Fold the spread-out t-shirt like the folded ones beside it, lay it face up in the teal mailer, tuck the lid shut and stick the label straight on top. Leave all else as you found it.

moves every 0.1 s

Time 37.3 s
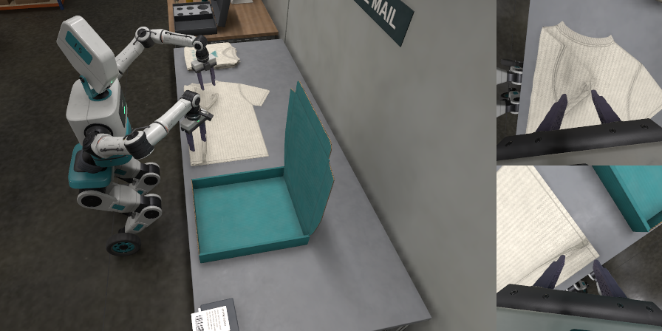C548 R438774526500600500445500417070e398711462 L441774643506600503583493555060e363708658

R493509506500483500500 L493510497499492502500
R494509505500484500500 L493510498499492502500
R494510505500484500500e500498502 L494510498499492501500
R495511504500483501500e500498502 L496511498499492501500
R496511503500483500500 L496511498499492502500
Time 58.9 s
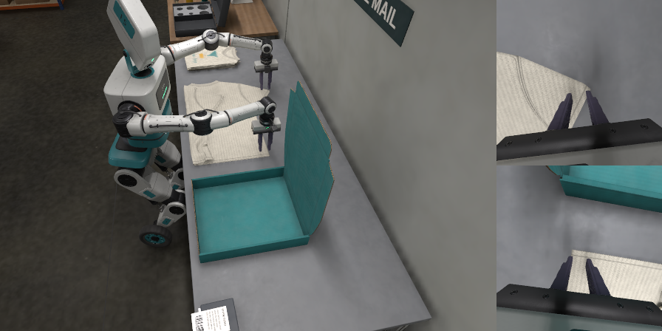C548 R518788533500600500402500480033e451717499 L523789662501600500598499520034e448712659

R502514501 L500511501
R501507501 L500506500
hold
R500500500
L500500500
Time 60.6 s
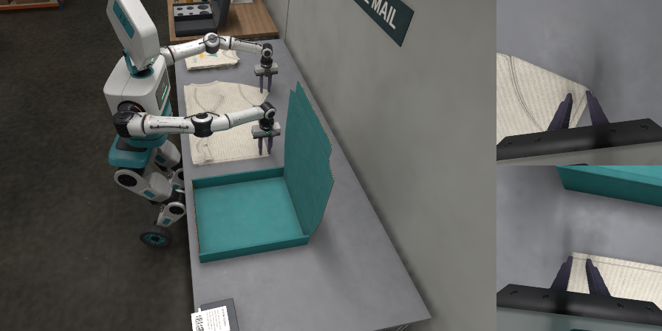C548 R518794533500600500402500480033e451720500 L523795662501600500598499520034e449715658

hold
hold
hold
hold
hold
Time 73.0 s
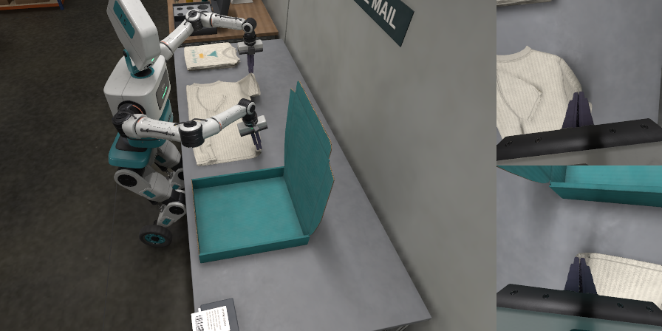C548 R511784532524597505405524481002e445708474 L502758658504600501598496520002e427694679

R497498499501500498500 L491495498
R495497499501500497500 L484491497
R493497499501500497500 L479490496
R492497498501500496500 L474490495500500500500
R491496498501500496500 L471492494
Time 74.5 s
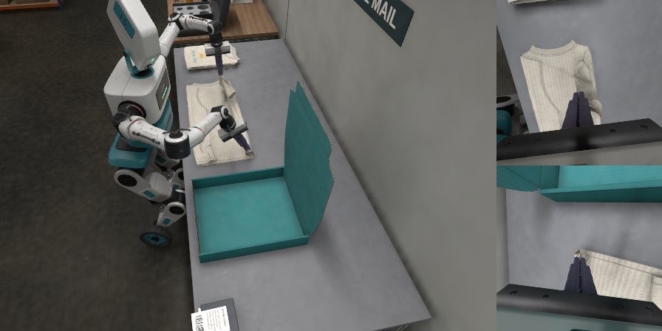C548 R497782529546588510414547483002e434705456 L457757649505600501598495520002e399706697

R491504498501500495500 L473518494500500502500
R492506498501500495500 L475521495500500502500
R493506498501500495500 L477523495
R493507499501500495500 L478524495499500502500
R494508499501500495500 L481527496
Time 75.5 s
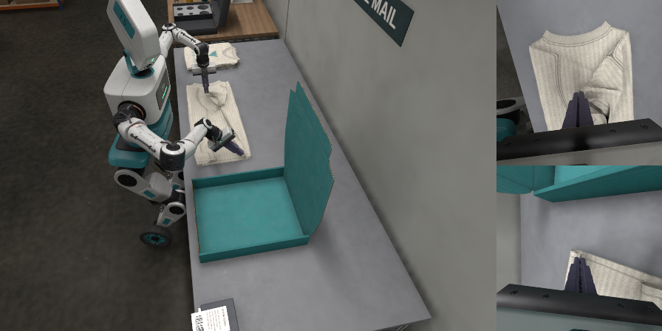C548 R490790527563576514425564486002e429714449 L437785645501600500598499520002e387722700

R499506500500500497500 L497519500
R500504500500500498500 L498513500
R500502500 L499506500
hold
hold
hold
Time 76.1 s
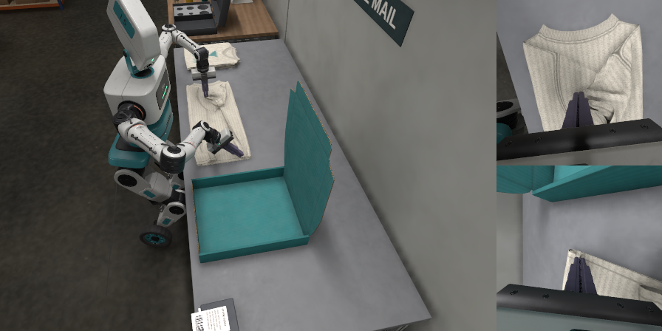C548 R490792527565574514427567486002e429716449 L436791645500600500598500520002e386723701

hold
L500497500500500501500
L500492500500500502500
L499488500500500502500
L498486500499500503500
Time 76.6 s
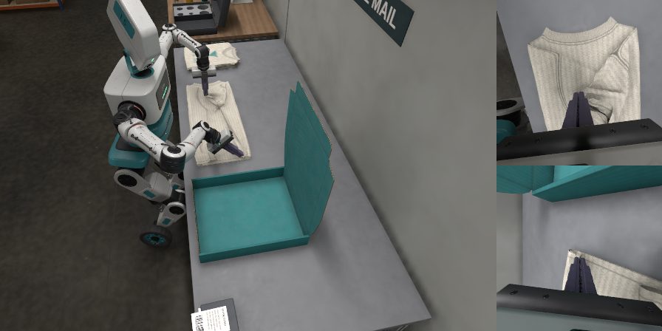C548 R490792527565574514427567486002e429716449 L436787645498600499598502520002e387722701

L496485500499500503500
L494485500500500504500
L493488499500500504500
L493491498499500504500
L492495498499500504500
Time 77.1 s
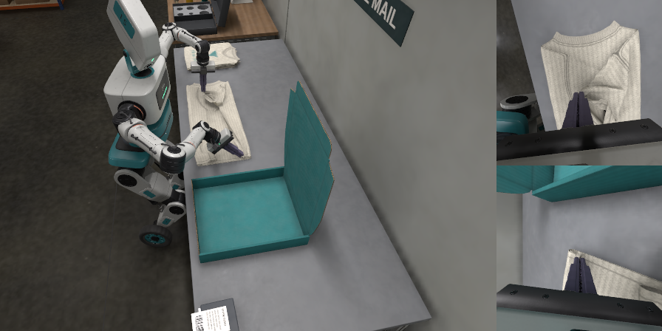C548 R490792527565574514427567486002e429716449 L433780644491600498598509520002e388721700

L491498498499500505500
L489500498499500506500
L487502498498500506500
L487505497498500506500
L488506497499500505500
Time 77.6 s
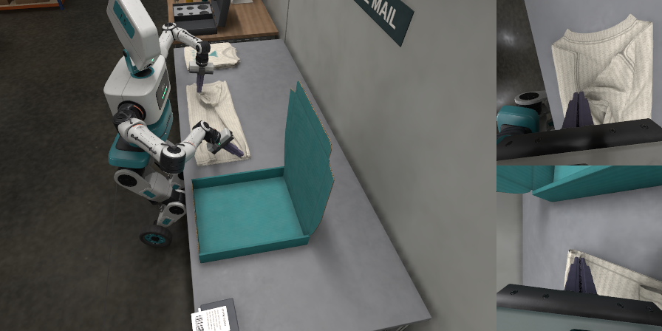C548 R490791527565574514427567486002e429716449 L426781643481598496596519519002e388721700

L491505498500500504500
L493504498499500503500
L496502499
hold
hold
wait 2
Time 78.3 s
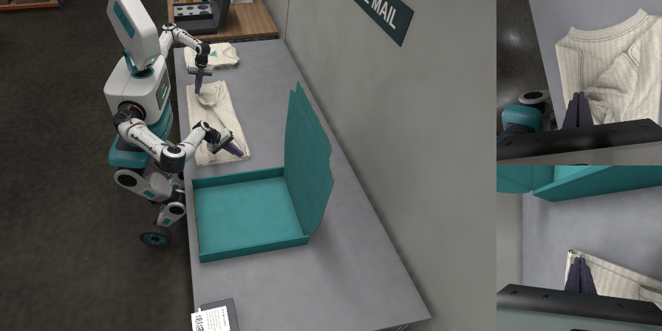C548 R490792527565574514427567486002e429716449 L424783642478597495595523519002e387721700

R501499500 L504497501501500499500
R501497500500500501500 L508493502
R501496500 L514488503500500498500
R502494501500500502500 L519485504501500496500
R503493501499500503500 L523482505501500495500
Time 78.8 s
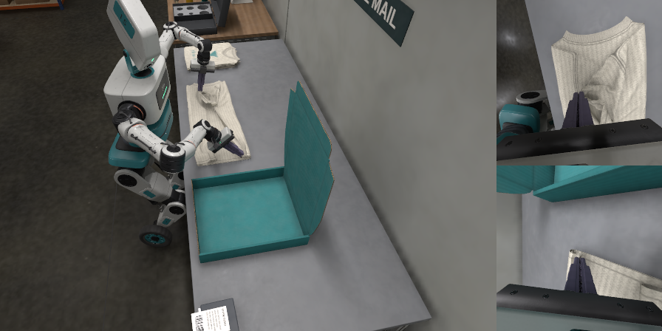C548 R490790527564576514426565486002e429715449 L430778643482598496596519519002e390719700

R504493501499500503500 L526480506501500495500
R505494501499500503500 L527480506501500495500
R506494500499500503500e503488506 L528480505502500495500
R506494501499500504500e503489505 L529479505502500495500
R507494501499500505500e503491505 L529479506501500495500
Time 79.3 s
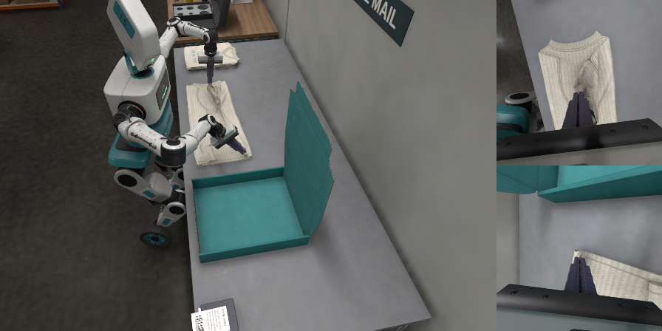C548 R493786528558580513421560484002e431709452 L445766646491600498598509520002e397712698

R508494501499500505500 L529480506501500495500
R509494502499500506500 L529481506501500496500
R509495502499500506500 L530484505501500496500
R509497502499500505500 L531488505501500495500
R510498501499500504500 L531492506501500496500
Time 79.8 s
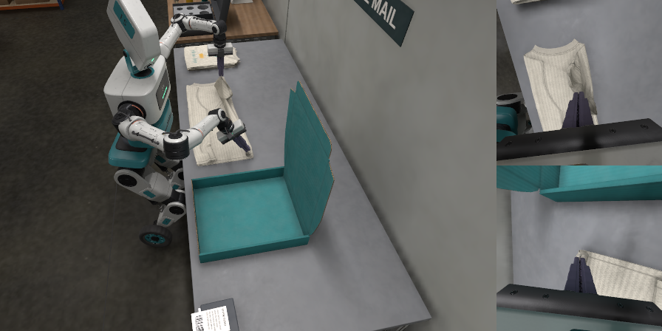C548 R498784529549586511415551483002e434706456 L461757649499600499598501520002e405706695

R510498502499500504500 L532495507501500497500
R510498502499500504500 L533496507501500497500
R510498503499500504500 L533497507501500497500e514489491
R510499502499500504500 L530498506501500497500
R509500502499500503500 L527498505
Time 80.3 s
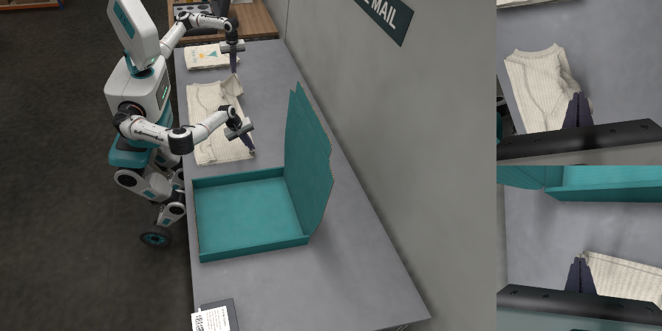C548 R504783530542590509411543482002e437705461 L479755653503600501598497520002e413700690

R506500501499500502500 L520499504500500498500
R504500501 L514500503500500498500
R502500501500500501500 L507500502
hold
hold
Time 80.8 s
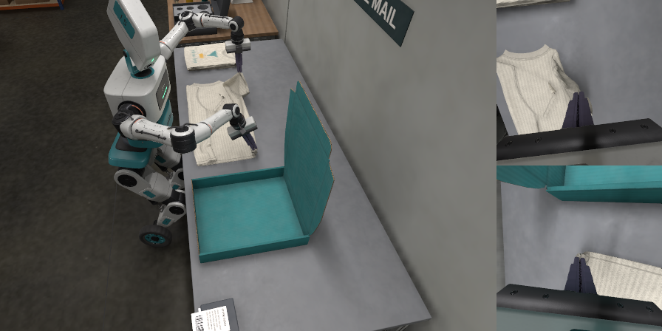C548 R506783531540591509410541482002e439705463 L486755654505600501598495520002e417699688

hold
hold
hold
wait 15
R499500499 L496500499
R497500499500500499500 L491500498
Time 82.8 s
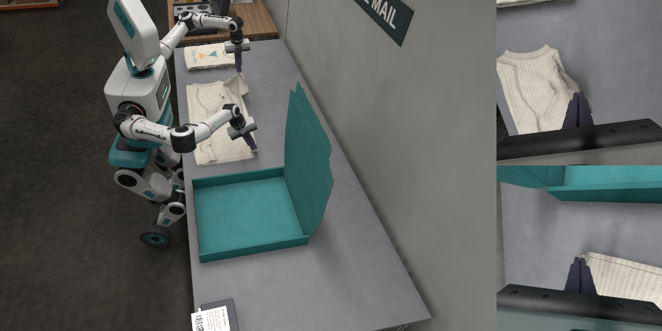C548 R505783530540591509410541482002e439705463 L484755654505600501598495520002e416700688

R494500499501500498500 L485500497
R492501499501500497500 L481501496
R492502498500500497500e495497493 L477503496
R491502497500500497500e495497493 L475505495
R491501497501500497500e494499492 L474506495
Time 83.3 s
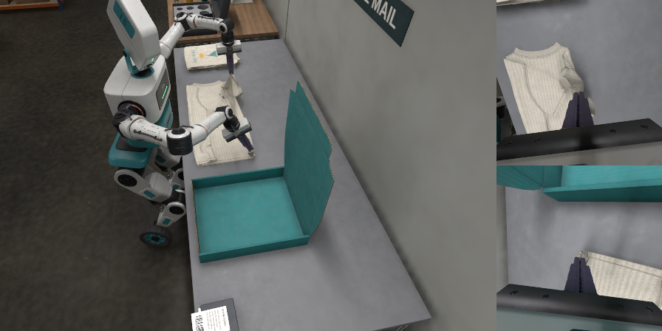C548 R501783529545589510413546483002e436704459 L472756652505600501598494520002e409703693

R492502498501500497500 L475506495
R492503498501500496500 L476507495
R492503499501500496500 L477509495
R493503498501500496500 L478511495
R494503499501500496500 L479514496
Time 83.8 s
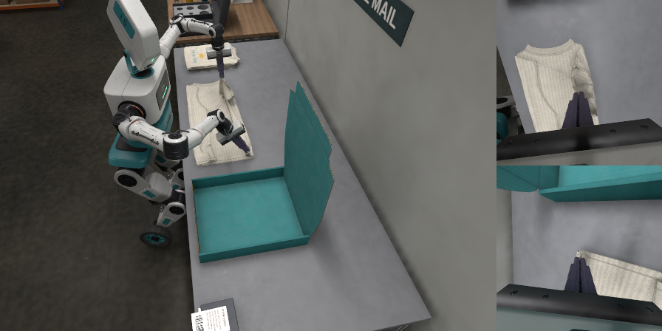C548 R497785528552585512417553484002e433706455 L459761649505600501598495520002e402709697

R493503499501500496500 L479517496
R493504499501500496500 L480519496
R494505499500500496500 L481521496
R495505499500500496500 L483522496
R496504499501500496500 L485522497
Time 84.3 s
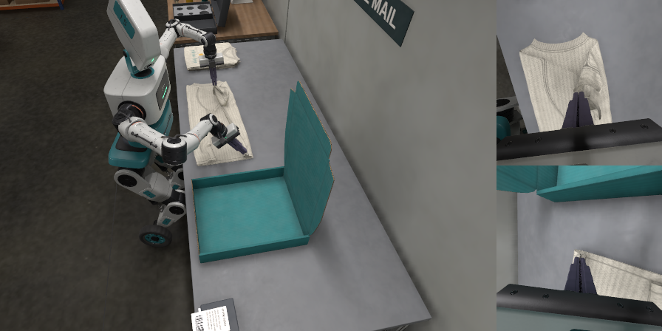C548 R493787528558580512421560484002e431709452 L449773647505600501598495520002e394715699

R496505499501500496500 L486521497
R496506499501500496500 L487522497
R496506499501500496500 L489523498
R496506499501500497500 L491522499
R497505500501500497500 L493520499
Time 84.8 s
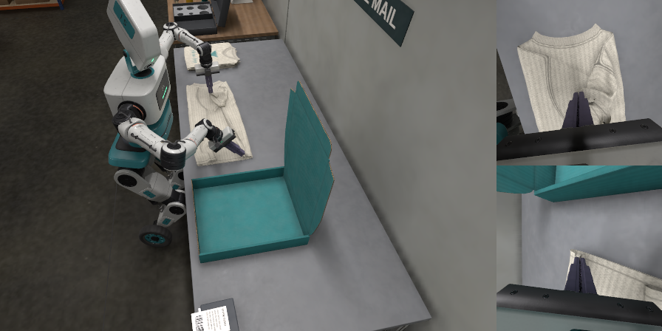C548 R491790527564576514426565486002e430713450 L443785646505600501598495520002e389720700

R498504500 L495515499
R499504500500500498500 L498510499
L499505500
hold
L500500500
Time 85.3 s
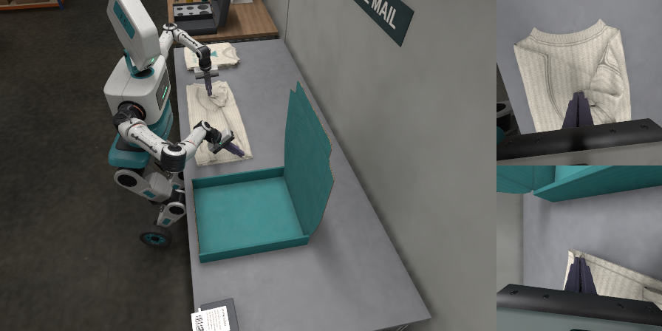C548 R491791528565574514427567486002e430715450 L442789646505600501598495520002e388721700

hold
hold
R500498500500500501500 L501495500
R501497500500500502500 L503489501
R502496501499500503500 L506482502
R503494501499500503500e503488505 L509477502
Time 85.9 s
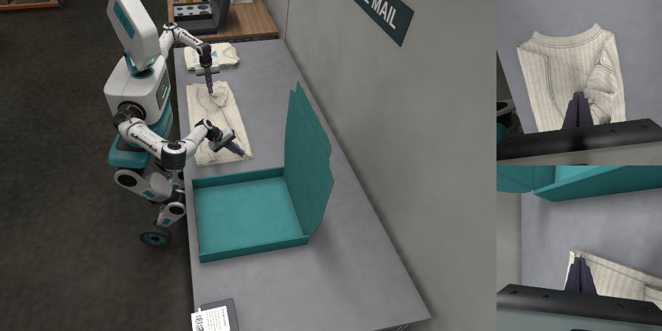C548 R492790528563577514425564485002e430713450 L444783646505600501598495520002e389720700

R504493501499500504500 L512474503
R504493502499500505500 L514473504
R504494502499500505500 L517474504
R505494502499500505500 L519475505
R506495502499500506500 L521477505e513484496
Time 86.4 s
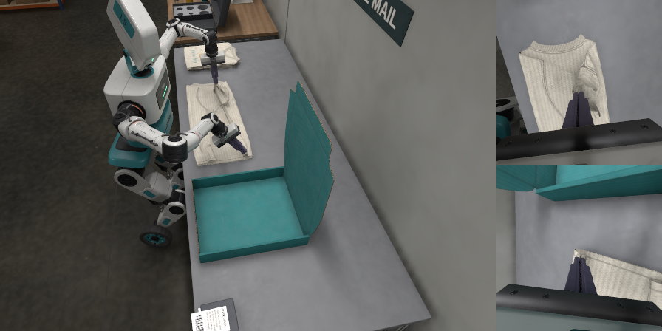C548 R494786529555583512419556484002e432707453 L453768648505600501598495520002e395715699

R506495503499500506500 L523479505
R505495503498500506500 L526480507
R505495502498500506500 L527483507
R505496502499500505500 L526485507
R505497502499500504500 L524488505
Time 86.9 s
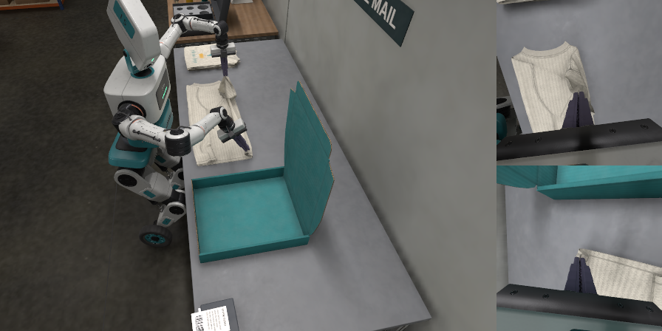C548 R497784530546588510413547483002e435704458 L467758652504600501598496520002e404707696

R504498502499500504500 L519492504
R503499502 L514495504
R501500501500500501500 L507497502
R500500500 L502499500
hold
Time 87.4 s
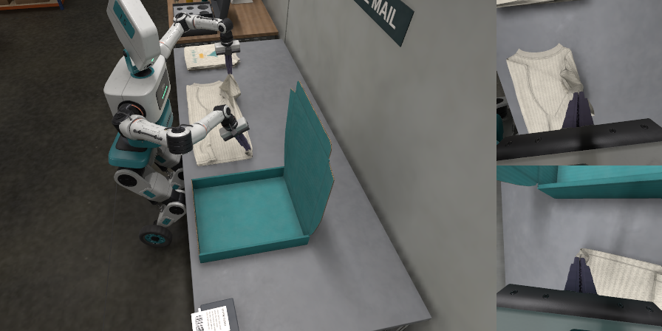C548 R498783531543590509412544482002e436703460 L472756653505600501598495520002e408704694

L500500500500500499500
hold
hold
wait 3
B501500500
B508500500
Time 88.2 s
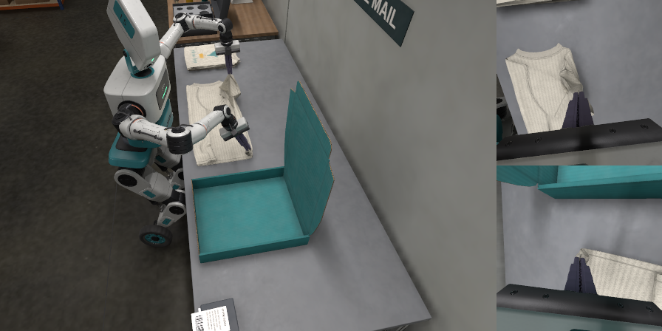C548 R498783531543590509412544483002e436703460 L472756653506600501598494520002e408704694

B518500500
B522500500
B516500500
hold
hold
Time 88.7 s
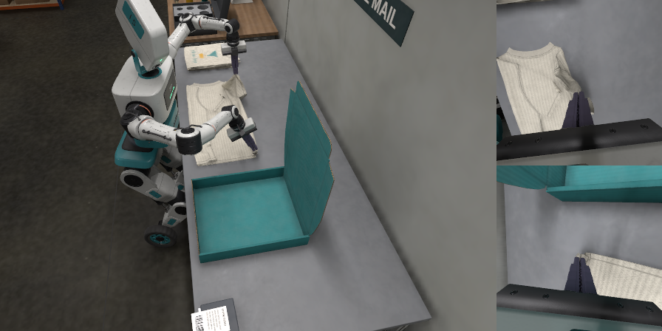C548 R506784530543590509412544483002e444703459 L480757653505600501598495520002e416704693

hold
hold
hold
hold
hold
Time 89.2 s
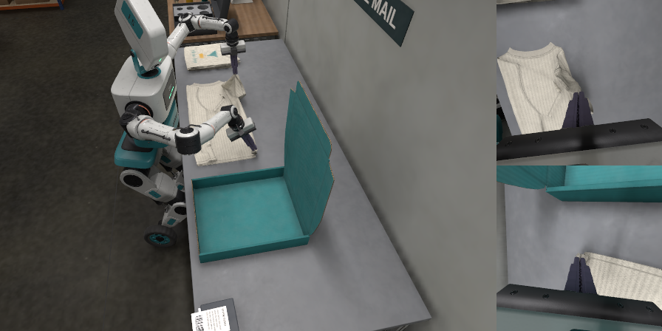C548 R506783530543590509412544483002e444703459 L479756653505600501598494520002e415704694

hold
hold
hold
hold
hold
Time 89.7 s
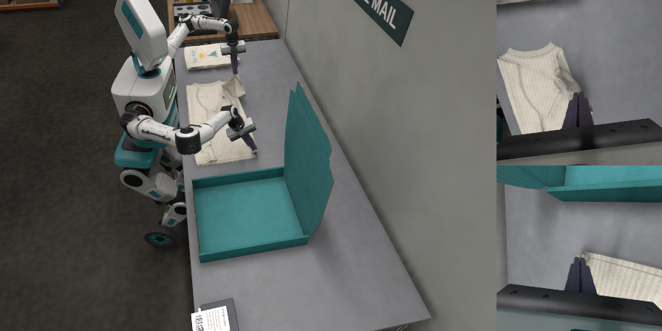C548 R506783530543590509412544483002e444703459 L479756653505600501598495520002e415704694

R501500500500500501500 L505500501
R503500501499500502500 L511501503
R505501501499500504500 L517502504500500501500
R506501501499500506500 L522502506
R507501501499500506500 L527504506500500501500
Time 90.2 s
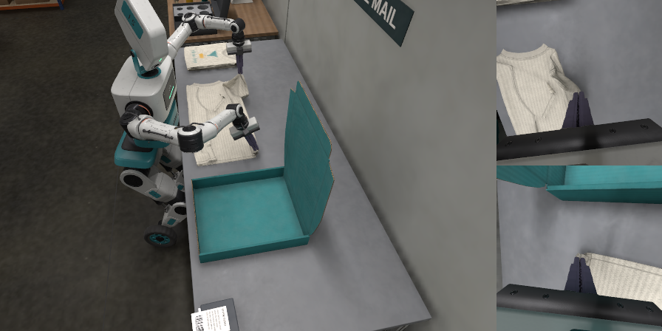C548 R508784531536593508409537482002e445703462 L488757655504600501598496520002e420703691

R507501502498500507500 L529506507500500501500
R507501502498500507500 L529507507500500502500
R507501502499500507500 L528508507
R507502502499500506500 L526510506500500500500
R506502502499500505500 L524512505500500500500e517498487
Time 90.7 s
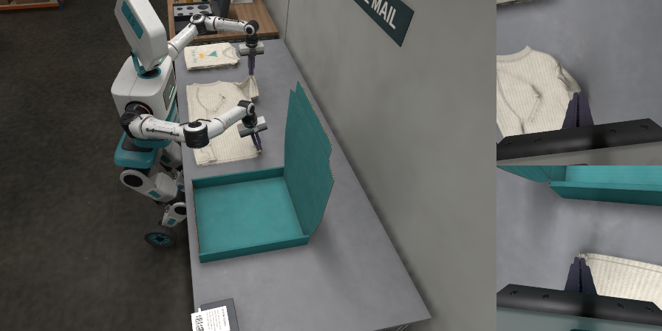C548 R512785532524597506405525481002e450705469 L503762658500600500598500520002e432701684

R507503501499500504500 L523515505
R507504501499500504500 L523518505
R507505501499500504500 L522523505
R506506502499500504500 L521526505
R506507501499500503500 L519527504
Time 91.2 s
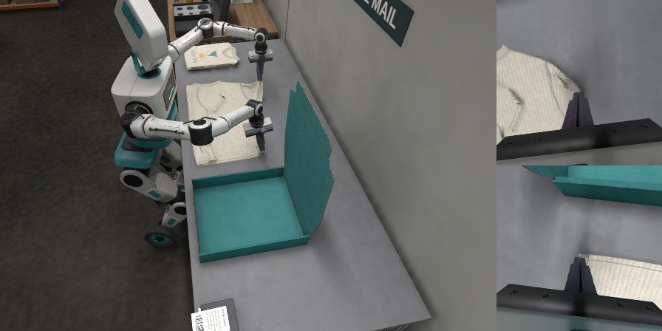C548 R515787533516599504403517481002e453708476 L515774661499600500598501520002e441704677

R505507501499500503500 L517527503
R505507501499500503500 L515527503
R505506501499500503500 L513527503
R504506501499500503500 L510526502
R503506501499500503500 L508523502e508507492
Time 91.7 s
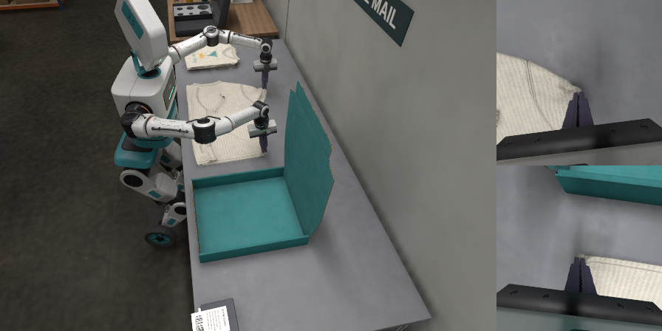C548 R518791533510599502402510480002e455711482 L522789662500600500598500520002e448712671

R502505501 L506517501e506506494
R502503500500500501500 L504511501e503506497
L501506501e502503499
hold
L500500500
R500500500
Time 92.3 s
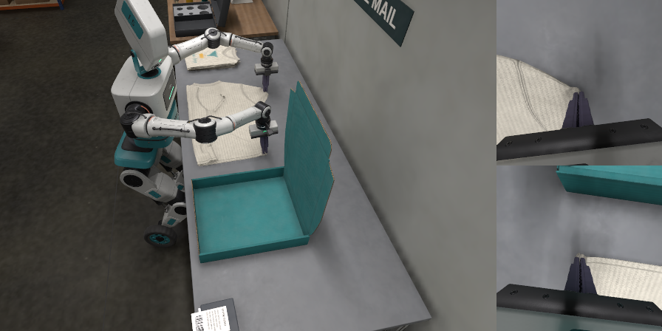C548 R518792533509600502402509480002e456712484 L524793662500600500598500520002e450714669

L500500500500500500510
L501501500500500500508
L502502500500500500524
L502502500
L503502501500500500538
L505501501
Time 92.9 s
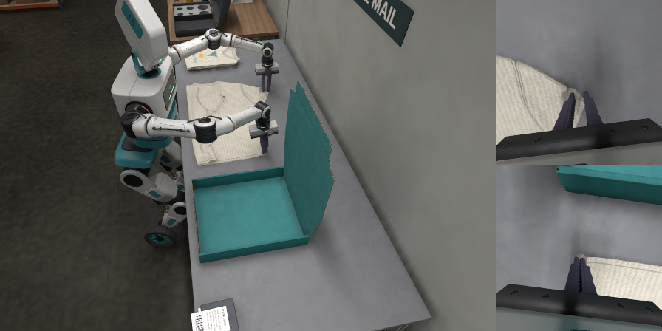C548 R518792533509600502402509480002e456712484 L525794663500600500598500520032e451715668

L506501501
L507500502
L507500502
L507500501
L506500501
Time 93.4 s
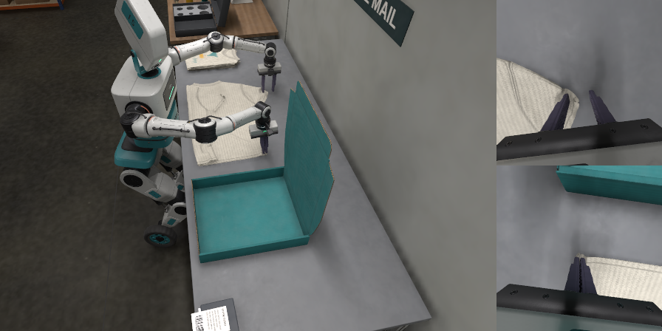C548 R518792533509600502402509480002e456712484 L528794663500600500598500520050e454717663

L505498501500500500503
L503495501
L501494500
L500494500
L499494500
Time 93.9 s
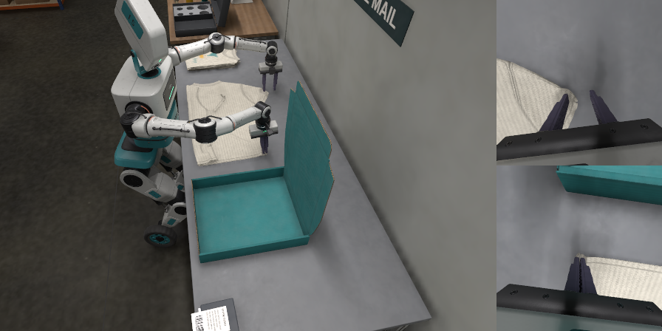C548 R518792533509600502402509480002e456712484 L530792664500600500598500520053e455716661

L498493500
L498493500
L498494500
L498496500
L498497500
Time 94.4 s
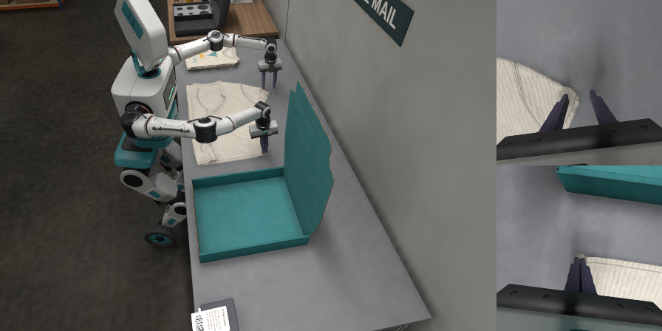C548 R518792533509600502402509480002e456712484 L529789664500600500598500520053e454714663

hold
hold
hold
L498500499500500500497
L496500498
L494500498
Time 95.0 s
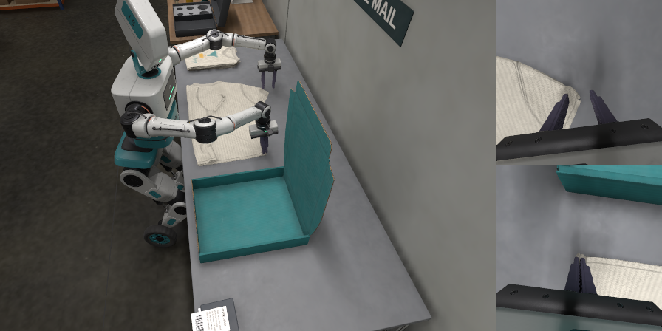C548 R518792533509600502402509480002e456712484 L527788663500600500598500520050e453714665

L492501498500500499500
L491501497
L491502497500500499500
L491503496500500499500
L492503496500500499500
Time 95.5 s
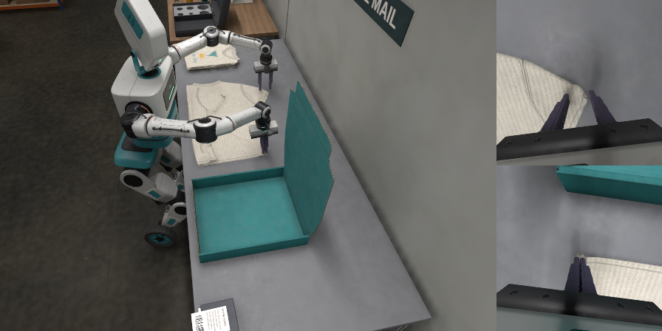C548 R518792533509600502402509480002e456712484 L523789661502600500598498519050e447712671

L494503497500500499500
L494504498500500499500e495497506
L495506498e496497504
L496509498
L499509499
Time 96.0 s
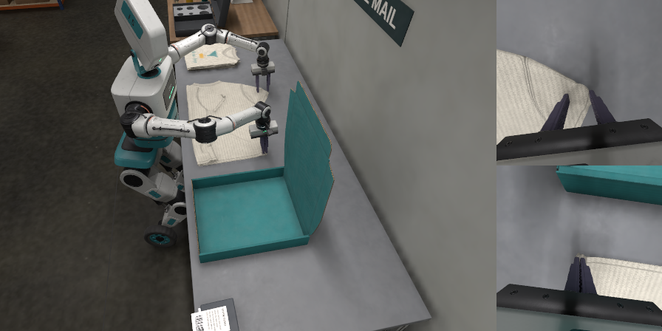C548 R518792533509600502402509480002e456712484 L520792660504600501598496520050e445712674

L500508500
L500506500
L500504500
L500504500
hold
hold
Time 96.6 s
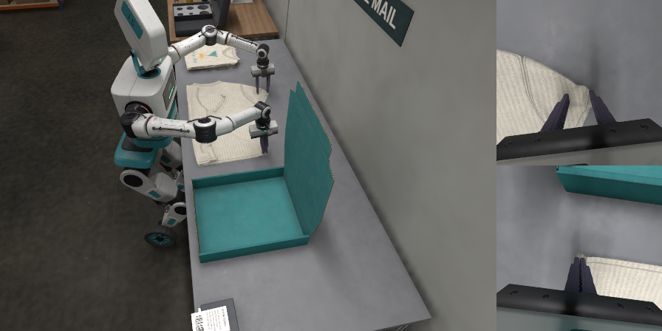C548 R518792533509600502402509480002e456712484 L520794660503600500598497520050e445713674

L500504500500500500493
hold
hold
L500504500501500500504
hold
hold
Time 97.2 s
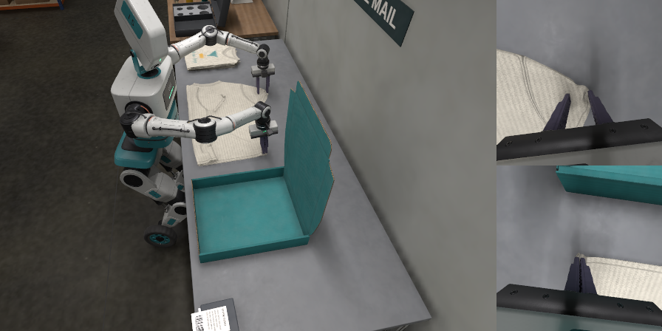C548 R518792533509600502402509480002e456712484 L520794660503600501598497519044e446713674

L499504501500500499493
L498504500
L497504500500499500490
L497504500
L497504500500500500490
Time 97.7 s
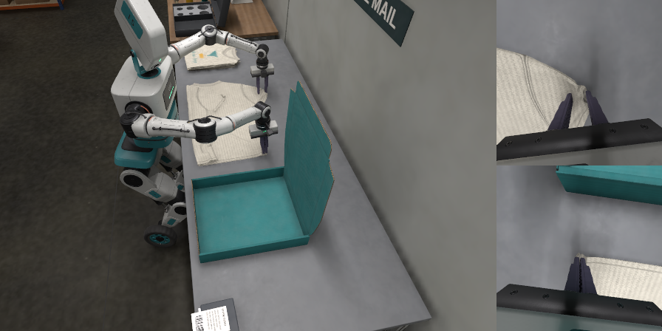C548 R518792533509600502402509480002e456712484 L519794660503600501598497520025e445713675

L496504500500501500490
L496503500500500500495
L496503500
L496504500500500500494
L495504499
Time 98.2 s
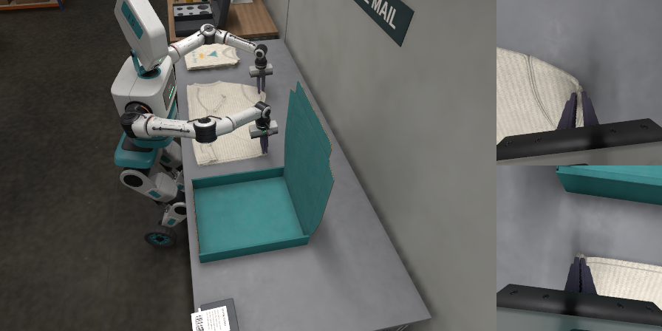C548 R518792533509600502402509480002e456712484 L517794659504600500598496520013e443712676

L496503499500500500496
L496503500
L496504500501500501495
L495503500
L496503500
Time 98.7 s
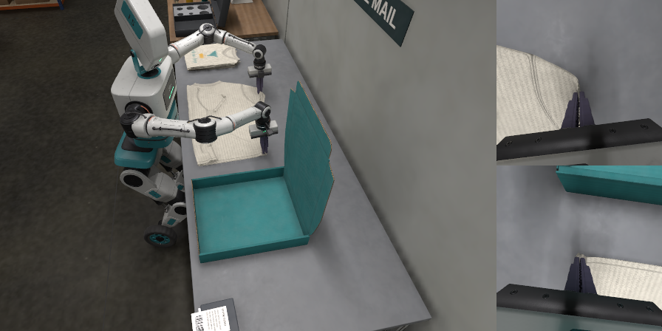C548 R518792533509600502402509480002e456712484 L515794659504600501598496520004e442712677

L496503500
hold
hold
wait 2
R500499500 L498499500
R500498500500500499500 L498494500500500500500
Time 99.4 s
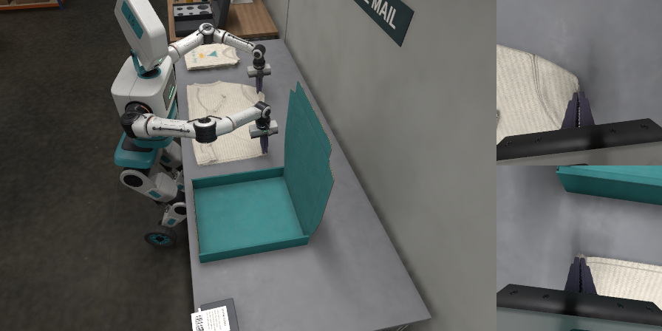C548 R518792533509600502402509480002e456712484 L514794659503600501598497520004e441712678

R499495500501500497500 L498486500
R498494500501500496500 L497479499
R498493499501500496500 L495475498
R497492499501500495500 L492474499500500500500
R495492498501500495500 L488474498e489489507
